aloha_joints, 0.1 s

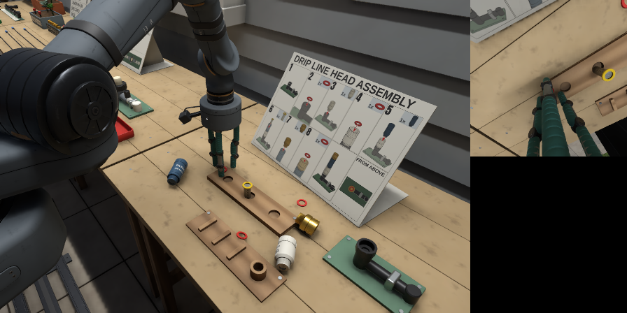R joints 27 -37 59 96 -7 30 7, 589 -8 30, 0 0 -100, -10 -100 0, 42. Torso joints 825. Base. Camera 45 -420 557, 67 46 -59, 55 -83 -2
[0.477, -0.638, 1.026, 1.669, -0.125, 0.521, 0.119, 0.33, 0.825, 0.000, 0.000, 0.000]

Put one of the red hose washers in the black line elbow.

[0.474, -0.635, 1.048, 1.658, -0.121, 0.508, 0.122, 0.33, 0.825, 0.000, 0.000, 0.000]
